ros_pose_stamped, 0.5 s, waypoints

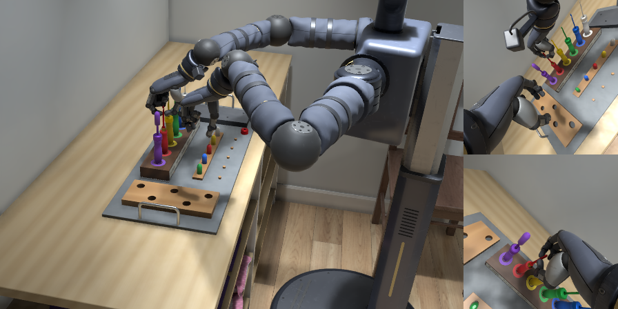R 593 210 167, 7 6 -100, 90 42 9, 0, tips 17 35 106, 19 54 108, 6 45 66, -10 41 59, -22 41 53. L 429 308 210, 0 5 -100, -99 17 1, 40, tips 15 -19 124, 24 -75 125, 7 -75 125, -10 -40 66, -21 -39 59. Base. Camera -101 1437 854, 32 -81 -50, -92 -39 5
right_pose: {position: {x: 0.5926, y: 0.2104, z: 0.1666}, orientation: {x: 0.536, y: 0.843, z: 0.044, w: 0.011}}
right_gripper: {position: 0.0000}
right_thumb: {thumb_x: 0.0173, thumb_y: 0.0346, thumb_z: 0.1063}
right_index: {index_x: 0.0190, index_y: 0.0536, index_z: 0.1081}
right_middle: {middle_x: 0.0064, middle_y: 0.0445, middle_z: 0.0663}
right_ring: {ring_x: -0.0097, ring_y: 0.0415, ring_z: 0.0589}
right_little: {little_x: -0.0217, little_y: 0.0410, little_z: 0.0534}
left_pose: {position: {x: 0.4286, y: 0.3076, z: 0.2104}, orientation: {x: -0.644, y: 0.765, z: 0.019, w: 0.018}}
left_gripper: {position: 0.0403}
left_thumb: {thumb_x: 0.0149, thumb_y: -0.0194, thumb_z: 0.1245}
left_index: {index_x: 0.0236, index_y: -0.0746, index_z: 0.1251}
left_middle: {middle_x: 0.0066, middle_y: -0.0747, middle_z: 0.1251}
left_ring: {ring_x: -0.0098, ring_y: -0.0400, ring_z: 0.0659}
left_little: {little_x: -0.0214, little_y: -0.0392, little_z: 0.0594}
base: {forward: 0.0000, left: 0.0000, turn_left: 0.000}

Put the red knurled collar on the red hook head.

right_pose: {position: {x: 0.5933, y: 0.2073, z: 0.1959}, orientation: {x: 0.537, y: 0.843, z: 0.044, w: 0.011}}
right_gripper: {position: 0.0123}
right_thumb: {thumb_x: 0.0173, thumb_y: 0.0278, thumb_z: 0.1063}
right_index: {index_x: 0.0178, index_y: 0.0655, index_z: 0.1078}
right_middle: {middle_x: 0.0064, middle_y: 0.0454, middle_z: 0.0707}
right_ring: {ring_x: -0.0097, ring_y: 0.0414, ring_z: 0.0633}
right_little: {little_x: -0.0207, little_y: 0.0390, little_z: 0.0588}
left_pose: {position: {x: 0.4352, y: 0.1942, z: 0.1703}, orientation: {x: -0.644, y: 0.765, z: 0.019, w: 0.018}}
left_gripper: {position: 0.0405}
left_thumb: {thumb_x: 0.0151, thumb_y: -0.0196, thumb_z: 0.1245}
left_index: {index_x: 0.0236, index_y: -0.0742, index_z: 0.1250}
left_middle: {middle_x: 0.0066, middle_y: -0.0743, middle_z: 0.1251}
left_ring: {ring_x: -0.0099, ring_y: -0.0399, ring_z: 0.0659}
left_little: {little_x: -0.0212, little_y: -0.0393, little_z: 0.0594}
